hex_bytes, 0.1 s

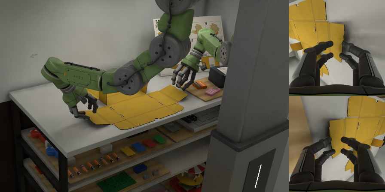R 224 779 1672, -43 84 -35, -65 -55 -52, 23, tips 19 -21 147, 18 18 147, -18 18 147, -18 -12 146. L -165 779 1362, 43 83 34, -65 55 -52, 20, tips 18 19 148, 18 -17 146, -18 -17 146, -18 15 146. Base. Camera 826, 3 45 89, 100 -8 0

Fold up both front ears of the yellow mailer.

8CC7FC7E08297ED7F8D557F980B7ED8008008008008008008007F28068D58027E17D37FF805D9B8007EF801800800800800800800800800800800800800
